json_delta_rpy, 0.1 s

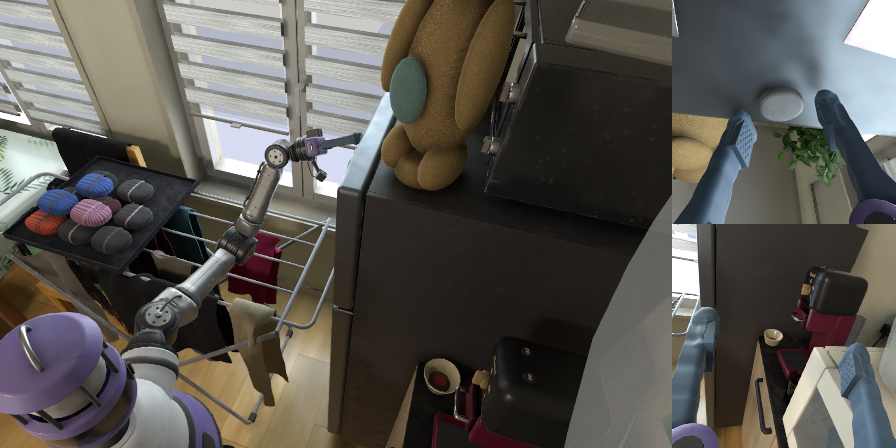R 381 -296 1485, 62 78 -8, 78 -62 -2, 100. L 560 584 1555, 93 -19 32, 34 78 -53, 52. Camera 411 -286 2152, 9 69 -72, 100 -9 3

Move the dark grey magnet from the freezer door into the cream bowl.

{"left": {"position": {"x": 2.6, "y": -0.6, "z": 0.5}}}
